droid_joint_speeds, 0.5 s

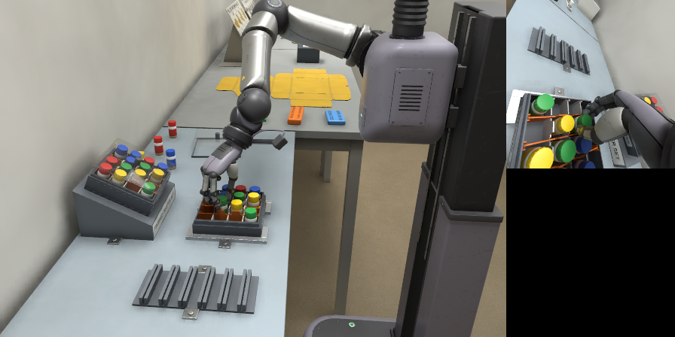R joints 110 7 62 109 -119 -42 75, 412 167 62, 0 0 -100, 71 71 0, 16, tips 13 25 105, 20 53 105, 6 54 106, -9 36 47. Torso joints 720. Base. Camera 264 992 533, 9 -90 -43, -100 -10 0

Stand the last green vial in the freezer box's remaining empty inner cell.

[-0.01, -0.01, -0.01, -0.01, -0.02, 0.00, 0.01, 0.98, -0.001, -0.016, 0.006, 0.001, 0.006, 0.003, 0.000, 0.010, 0.003, 0.000, 0.000, 0.000, 0.000, 0.000, 0.000, 0.000]
